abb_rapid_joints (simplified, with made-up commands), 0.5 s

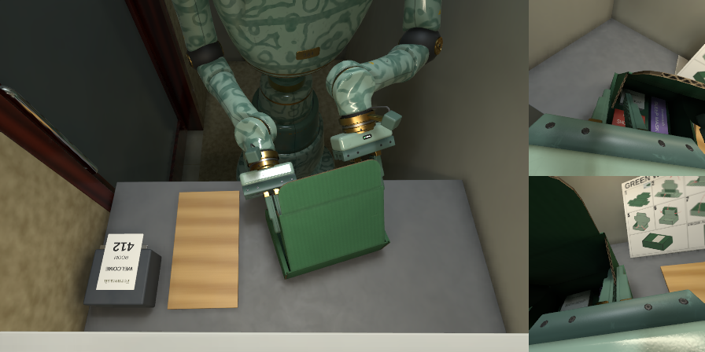R joints -3 1 -13 106 -29 -28 45, 524 -180 964, 98 -2 -18, -3 -100 -4, 2. L joints 32 8 -58 104 15 -105 97, 502 21 985, 80 4 -60, 9 -100 4, 24. Torso joints 415. Base. Camera 708 -246 1597, -43 9 -90, 26 96 -2
T_ROB_R: MoveAbsJ [-2.6,0.6,-12.7,105.8,-29.2,-27.7,44.9], v10, fine, tool0;
T_ROB_R: g_MoveTo 2.3;
T_ROB_L: MoveAbsJ [32.2,7.5,-57.9,104.3,14.7,-105.1,96.5], v10, fine, tool0;
T_ROB_L: g_MoveTo 24.4;
Set_torso [415.4];
Set_base [0.0,0.0,0.0];

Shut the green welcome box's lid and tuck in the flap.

T_ROB_R: MoveAbsJ [-2.5,0.7,-12.7,105.6,-28.8,-27.8,44.9], v10, fine, tool0;
T_ROB_R: g_MoveTo 0.0;
T_ROB_L: MoveAbsJ [32.8,6.8,-50.0,120.4,41.3,-127.8,77.5], v200, fine, tool0;
T_ROB_L: g_MoveTo 34.3;
